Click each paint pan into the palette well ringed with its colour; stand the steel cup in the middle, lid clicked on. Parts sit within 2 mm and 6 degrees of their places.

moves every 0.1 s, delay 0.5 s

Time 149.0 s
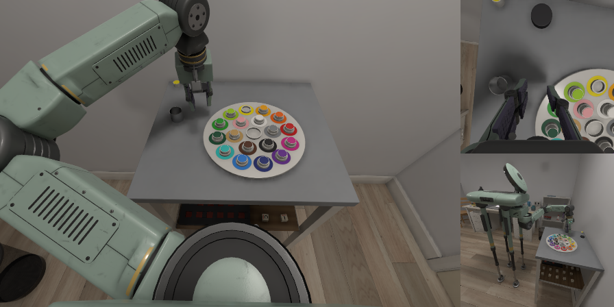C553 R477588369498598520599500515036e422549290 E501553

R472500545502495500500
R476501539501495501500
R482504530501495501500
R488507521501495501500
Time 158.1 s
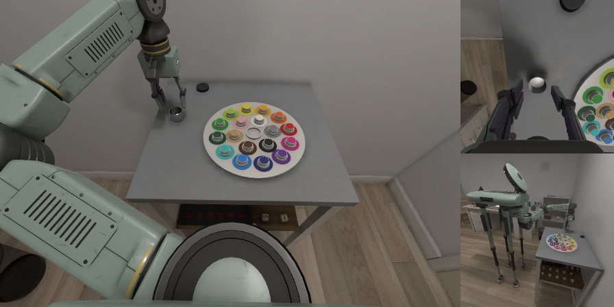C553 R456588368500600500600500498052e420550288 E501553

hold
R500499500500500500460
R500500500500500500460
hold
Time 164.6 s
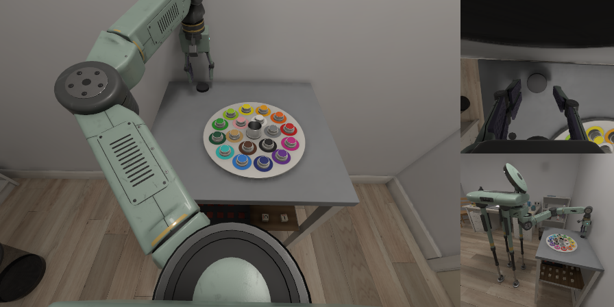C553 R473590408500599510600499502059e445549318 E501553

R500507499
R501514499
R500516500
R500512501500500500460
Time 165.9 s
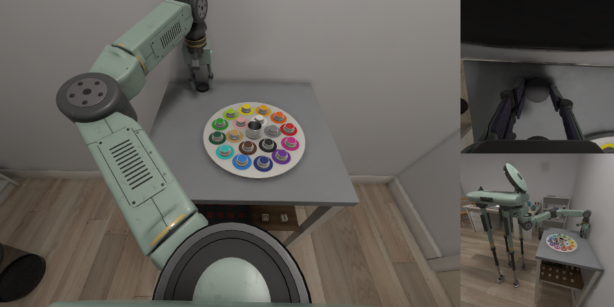C553 R473599409500599512600500502046e442553318 E501553

hold
R500491500
R501481499
R504470495
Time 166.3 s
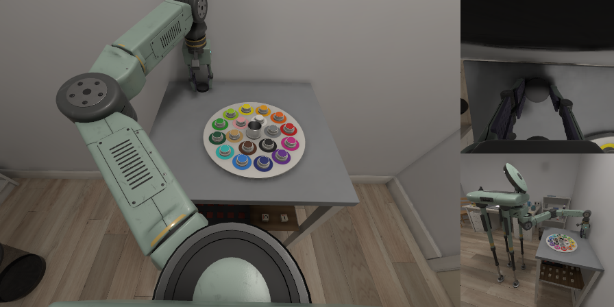C553 R473599409500599512600500502045e442553318 E501553

R508465490
R515470478
R523480467
R528491460
R531497457
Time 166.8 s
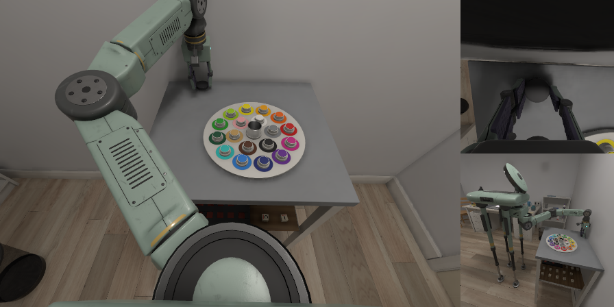C553 R473595408500599512600500502045e443552318 E501553

R531500456
R531501456
R531500456
R530501457e495491489
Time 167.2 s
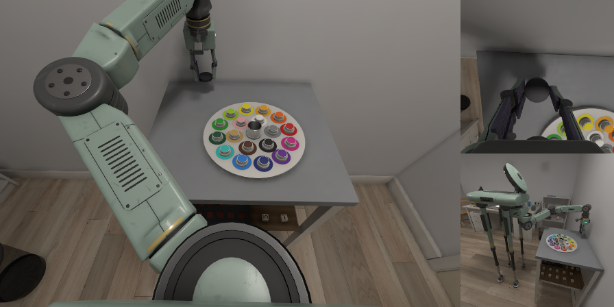C553 R478584402499599512600500502045e441545314 E501553

R530500457
R531501457
R532500456
R531501458
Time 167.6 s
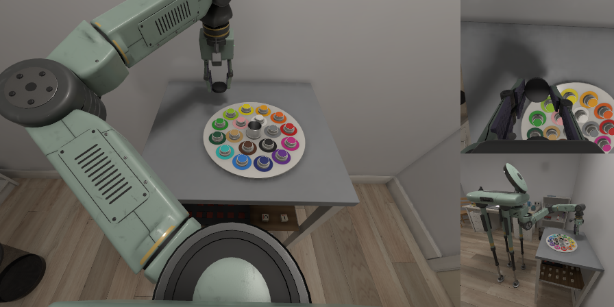C553 R492583382499599513600501502045e436542307 E501553

R526501463e504497502
R520502472e503509509
R512504484e501513510
R505506494
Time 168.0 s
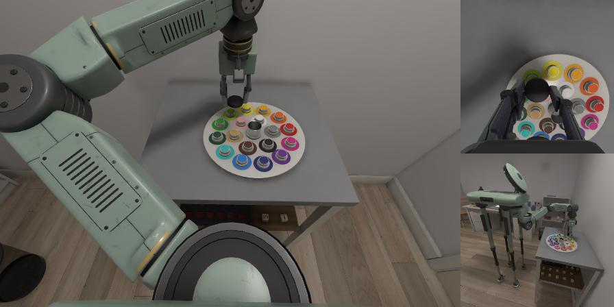C553 R503583367499599513600500502045e434539303 E501553

R501505499
hold
hold
hold
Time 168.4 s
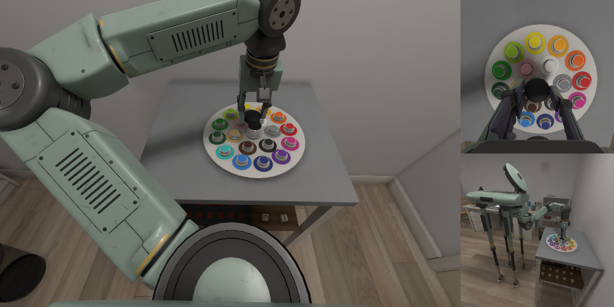C553 R515583349499599512600500502045e435538303 E501553

R501504500
R501508500
R500510500
R500509500
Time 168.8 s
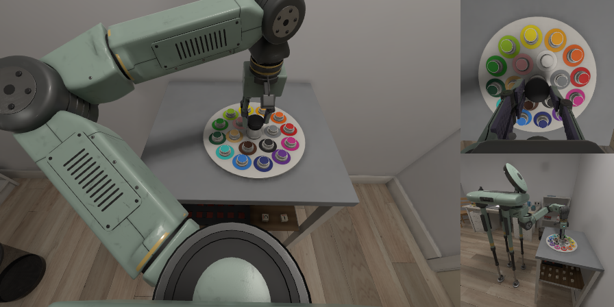C553 R516585347500599512600500502045e435540305 E501553

R500509500
R500514500
R500520501
R500525501
R500519501
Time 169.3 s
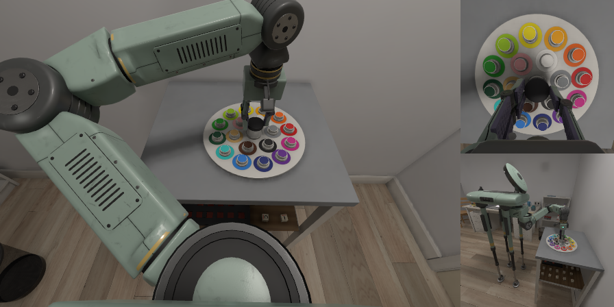C553 R517587347500599512600500502045e435541305 E501553

R500513500
R500508500
R500502500
R500500500
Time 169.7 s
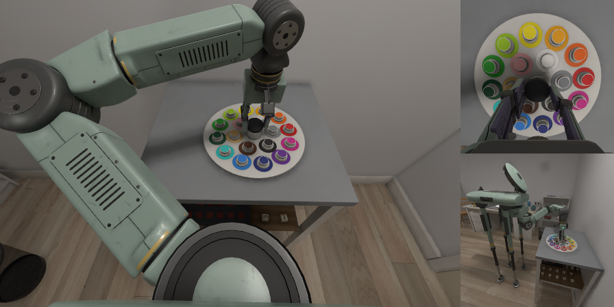C553 R517588348499599513600501502046e435542306 E501553

hold
hold
R500500500500500500514
hold
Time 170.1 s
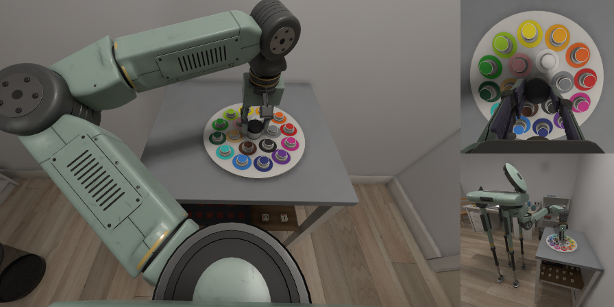C553 R517591348500599513600500502045e434543306 E501553

R500500500
hold
hold
hold
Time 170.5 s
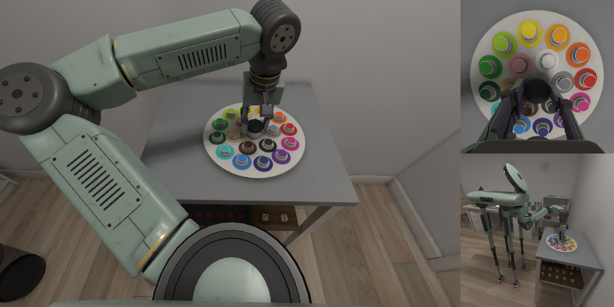C553 R517590348500599512600500502045e434543306 E501553

R500494500
R500484500
R500473498500500500521
R500465494
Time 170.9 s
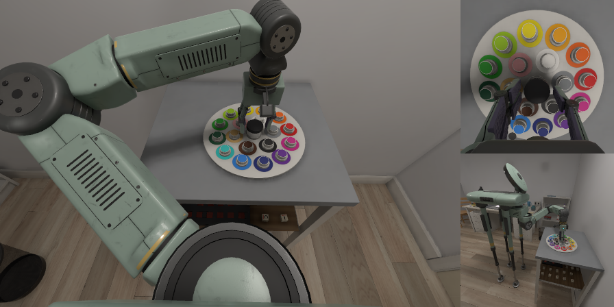C553 R517590348500599512600500502059e434543306 E501553

R500463486
R500463476
R501470472
R501478473
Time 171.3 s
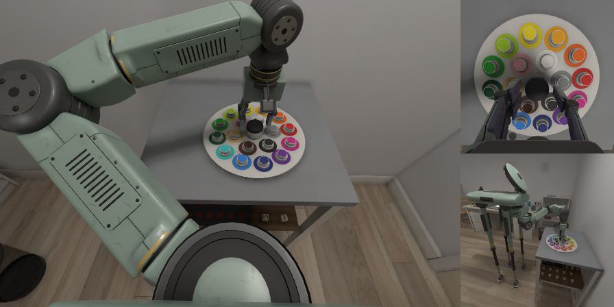C553 R517586347500599512600500502059e435542305 E501553

R500486479
R500492487
R500496494
R500499498
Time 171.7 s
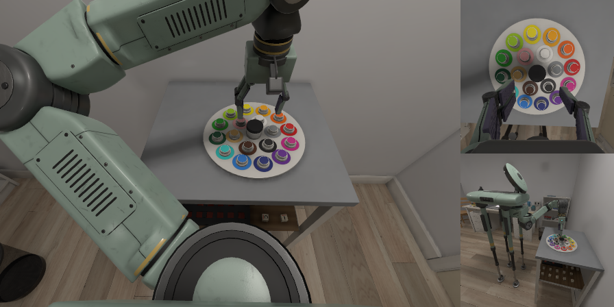C553 R517571340500599512600500502080e436535302 E501553

hold
hold
hold
hold
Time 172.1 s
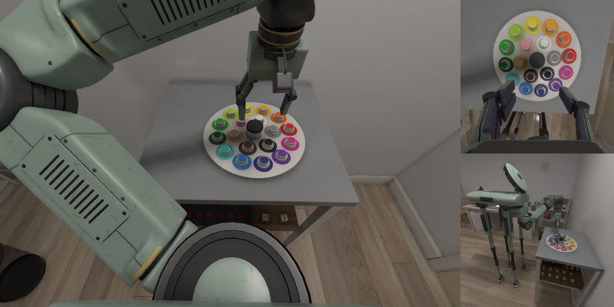C553 R517565333500599512600500502080e435532299 E501553

hold
hold
hold
hold
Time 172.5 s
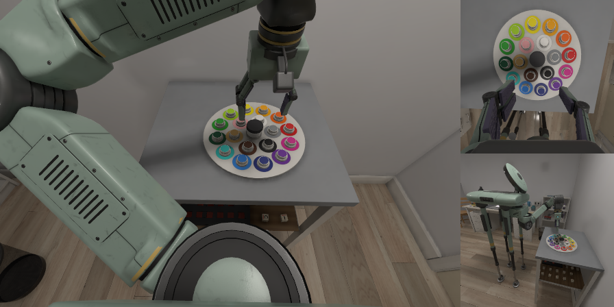C553 R517565332500599512600500502080e435532299 E501553

hold
hold
hold
hold
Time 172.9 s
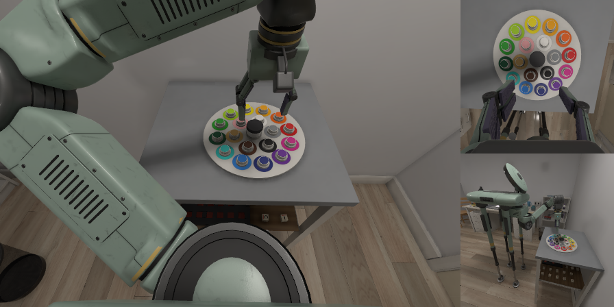C553 R517565333500599512600500502080e435532299 E501553

done
